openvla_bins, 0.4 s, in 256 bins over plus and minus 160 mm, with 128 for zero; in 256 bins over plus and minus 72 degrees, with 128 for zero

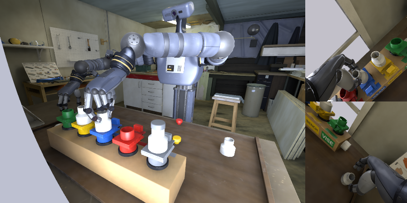R -399 35 689, -1 96 28, -36 26 -90, 52, tips 15 13 124, 23 80 126, 6 80 126, -10 40 66, -22 39 60. L -145 39 395, -4 96 28, 67 -19 72, 19, tips 14 -26 124, 23 -61 125, 5 -60 125, -10 -43 56, -22 -42 51. Base. Camera 321, 0 -96 -29

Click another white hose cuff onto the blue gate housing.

128 130 129 128 128 128 133 128 131 128 128 126 128 129 126 128 128 128 128 128 128 128 128 123 126 128 128 128 11 128 134 132 129 125 130 128 125 130 128 128 128 128 128 128 128 128 128
